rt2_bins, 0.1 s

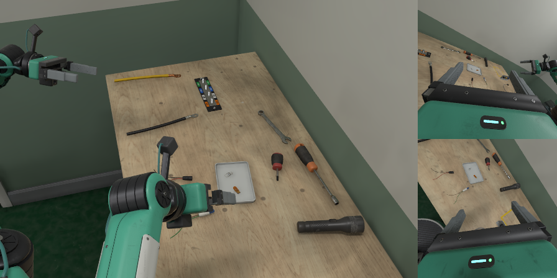R 365 -473 287, 67 -10 -73, 31 -86 40, 110. L 573 5 295, 31 -95 -7, -85 -31 44, 110. Camera -75 -743 944, 63 36 -69, 49 -87 -1

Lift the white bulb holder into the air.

0 128 127 128 128 128 128 93 128 128 128 128 128 128 93
